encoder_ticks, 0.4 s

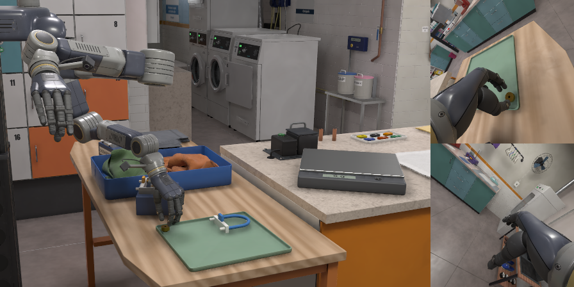R joints 37 90 75 123 -44 -86 -75, 83 -629 424, 0 -34 -94, 14 -93 34, 96, tips 15 -12 123, 21 106 124, 4 106 125, -13 107 122, -28 104 102. L joints -41 32 -22 55 13 -48 -2, 384 -246 44, 0 1 -100, -48 88 0, 28, tips 15 -26 124, 24 -68 126, 6 -69 125, -10 -40 67, -22 -39 60. Torso joints 706. Base. Camera 48 -1781 699, 29 92 -26, 95 -30 1
2464,3075,2906,3449,1553,1074,1189,96,15,-12,123,21,106,124,4,106,125,-13,107,122,-28,104,102,1577,2408,1795,2672,2191,1504,2024,28,15,-26,124,24,-68,126,6,-69,125,-10,-40,67,-22,-39,60,706,0,0,2048

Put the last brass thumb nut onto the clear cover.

2464,3075,2906,3449,1553,1074,1189,96,15,-12,123,21,106,124,4,106,125,-13,107,122,-28,104,102,1573,2403,1794,2642,2192,1538,2022,28,15,-26,124,24,-68,126,6,-69,125,-10,-40,67,-21,-39,60,706,0,0,2048
